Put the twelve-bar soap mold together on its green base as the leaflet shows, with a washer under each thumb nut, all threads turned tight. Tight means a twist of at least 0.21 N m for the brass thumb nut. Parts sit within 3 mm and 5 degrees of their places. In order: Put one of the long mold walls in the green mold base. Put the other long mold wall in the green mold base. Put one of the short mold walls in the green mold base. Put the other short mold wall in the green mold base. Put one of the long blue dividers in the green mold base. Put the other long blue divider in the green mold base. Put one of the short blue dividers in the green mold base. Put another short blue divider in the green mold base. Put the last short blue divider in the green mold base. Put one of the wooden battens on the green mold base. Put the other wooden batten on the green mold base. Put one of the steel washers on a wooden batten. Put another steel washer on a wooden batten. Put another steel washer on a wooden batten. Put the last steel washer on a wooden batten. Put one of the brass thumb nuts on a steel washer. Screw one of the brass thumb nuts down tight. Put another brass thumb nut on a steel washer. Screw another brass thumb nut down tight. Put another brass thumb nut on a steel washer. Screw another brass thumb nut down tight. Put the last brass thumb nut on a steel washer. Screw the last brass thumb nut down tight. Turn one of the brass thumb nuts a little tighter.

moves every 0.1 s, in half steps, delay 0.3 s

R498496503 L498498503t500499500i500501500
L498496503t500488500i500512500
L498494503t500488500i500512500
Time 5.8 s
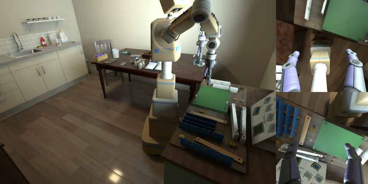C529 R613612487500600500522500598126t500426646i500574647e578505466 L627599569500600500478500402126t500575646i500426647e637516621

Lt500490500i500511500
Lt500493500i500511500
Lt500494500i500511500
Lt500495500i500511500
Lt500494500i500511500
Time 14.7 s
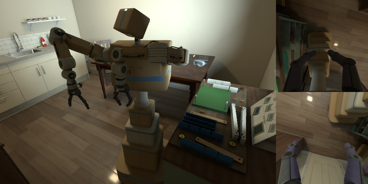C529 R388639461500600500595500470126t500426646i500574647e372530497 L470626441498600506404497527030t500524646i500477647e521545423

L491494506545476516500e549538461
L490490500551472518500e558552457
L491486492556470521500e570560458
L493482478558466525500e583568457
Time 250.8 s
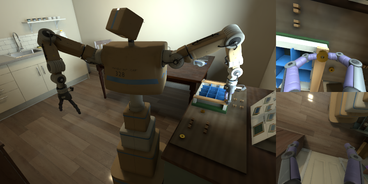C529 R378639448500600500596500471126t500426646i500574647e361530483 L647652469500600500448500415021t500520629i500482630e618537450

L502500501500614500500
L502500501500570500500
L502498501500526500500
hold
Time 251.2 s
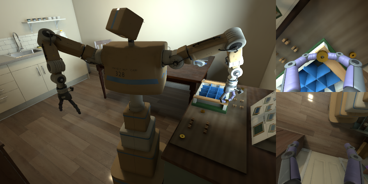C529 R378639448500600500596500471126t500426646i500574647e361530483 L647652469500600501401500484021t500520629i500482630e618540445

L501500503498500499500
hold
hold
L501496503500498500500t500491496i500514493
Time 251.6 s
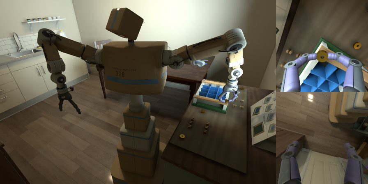C529 R378639448500600500596500471126t500426646i500574647e361530483 L647652469500600500400500496021t500520629i500482630e618540445

L499492502500488500500t500497499i500505498
L499492502500450500500t500501500i500499500
L499494502500410500500t500503500i500498500
L499496502500388500500t500505499i500496499
L499496502498380499500t500506500i500493500
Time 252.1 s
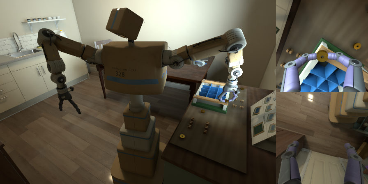C529 R378639448500600500596500471126t500426646i500574647e361530483 L647651469500600500401500489023t500521630i500481630e617539445

L499496502498380499500i500493500
L499498502500378500500t500501501i500496501
L498498503500380500500t500499500i500499500
L499496502501380498500
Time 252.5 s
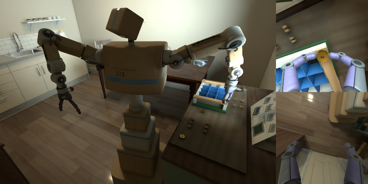C529 R378639448500600500596500471126t500426646i500574647e361530483 L647651469500600500439500420035t500527629i500476630e617537449

L499496502500380500500t500499500i500501500
L499498502500380500500
L501498503500378500500
L499498502500378500500e498490535
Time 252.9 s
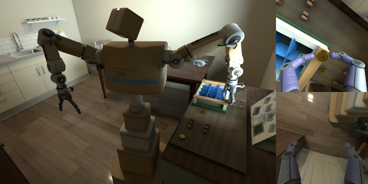C529 R378639448500600500596500471126t500426646i500574647e361530483 L647651469500600500522500403037t500527630i500473630e617534454

L499496502501380498500
L499498502501380498500
L499498502500382500500
L499498502500378500500
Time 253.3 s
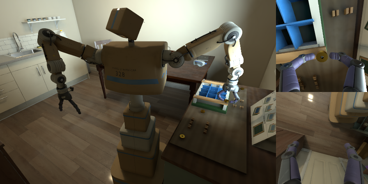C529 R378639448500600500596500471126t500426646i500574647e361530483 L647651469500600500590500456036t500527630i500474631e617532461

L501496503500378500500
L499496502500380500500
L499496502501380498500
L499498502501378498500
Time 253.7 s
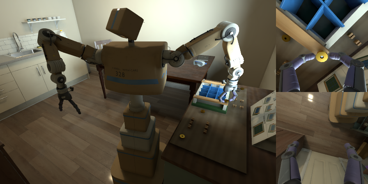C529 R378639448500600500596500471126t500426646i500574647e361530483 L647651469500600500591500541036t500527630i500474631e617531468

L499498502500378500500
L498498503498382499500
L499498502498380499500
L501498503500380500500
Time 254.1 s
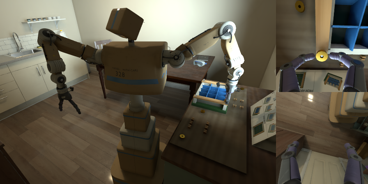C529 R378639448500600500596500471126t500426646i500574647e361530483 L647651469500600501527499596036t500527630i500474631e616532475

L499498502500380500500
L499496502500382500500
L499496502500378500500
L501498503500388500500
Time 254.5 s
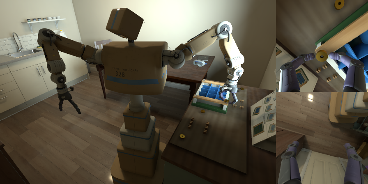C529 R378639448500600500596500471126t500426646i500574647e361530483 L647651469500600500443500582036t500527630i500474631e616534482

L501498503500430500500
L499498502500472500500
hold
hold
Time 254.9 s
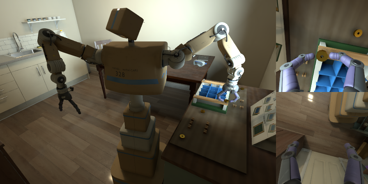C529 R378639448500600500596500471126t500426646i500574647e361530483 L647651469500600500401500515036t500527630i500474631e616537488

Lt500495500i500505500
hold
Li500505500
Lt500502500i500505500
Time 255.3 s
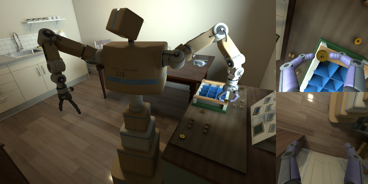C529 R378639448500600500596500471126t500426646i500574647e361530483 L647651469500600500400500510034t500525630i500475631e616537488

Lt500503500i500502500
Lt500497498i500507497
Lt500492496i500512493
Lt500490496i500515492
L498496503500508500500t500494497i500511494
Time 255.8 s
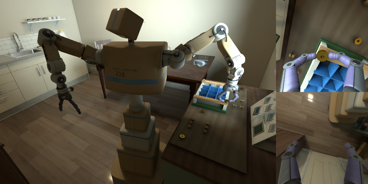C529 R378639448500600500596500471126t500426646i500574647e361530483 L647651469500600500400500510027t500524630i500480631e616537488

L496496502500550500500t500494498i500510496
L496496502500594500500t500495499i500509497
L496496502500616500500t500495498i500510496
L498496503500622500500t500493497i500513494
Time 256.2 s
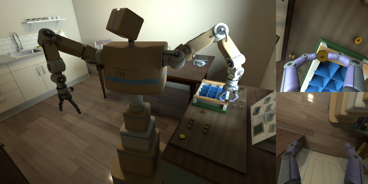C529 R378639448500600500596500471126t500426646i500574647e361530483 L647651469500600500403500524024t500522629i500481630e616537487

L498496503500624500500t500492497i500515493
L498498503500624500500t500491496i500516492
L498498503500620500500t500490495i500518490
L498496503500620500500t500489494i500520489
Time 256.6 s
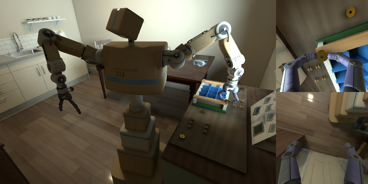C529 R378639448500600500596500471126t500426646i500574647e361530483 L647651469500600501455499589023t500521629i500481630e616534481

L499496504499620502500e501492462
L499496504499620502500
L499496504500620500500
L499496504500624500500
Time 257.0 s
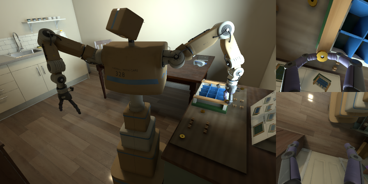C529 R378639448500600500596500471126t500426646i500574647e361530483 L647651469500600500540500591022t500521629i500482630e617532473

L499496504500622500500
L499496504498620499500
L499496504498620499500
L502496504500622500500
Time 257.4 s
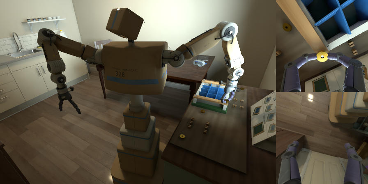C529 R378639448500600500596500471126t500426646i500574647e361530483 L647651469500600501596500527022t500521629i500482630e617532466

L501496503500622500500
L501496503500620500500
L501496503500624500500
L501496503500620500500
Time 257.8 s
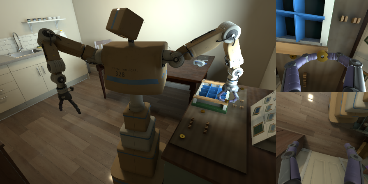C529 R378639448500600500596500471126t500426646i500574647e361530483 L647651469500600501583501444022t500521629i500482630e617533459

L501496503497620501500
L501496503499622502500
L501496503500620500500
L500496500500620500500
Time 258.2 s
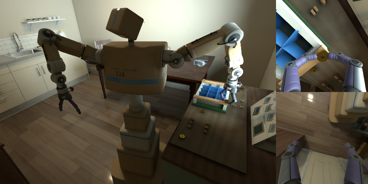C529 R378639448500600500596500471126t500426646i500574647e361530483 L647651469500600500507500400022t500521629i500482630e617535453

L499496502500620500500
L499496502499622502500
L499496502499622502500
L499496502500612500500
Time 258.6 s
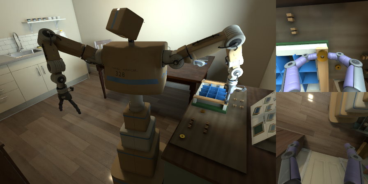C529 R378639448500600500596500471126t500426646i500574647e361530483 L647651469500600501428501430022t500521629i500482630e617538448

L499496502500572500500
hold
Lt500490495i500517491
Lt500494498i500511495
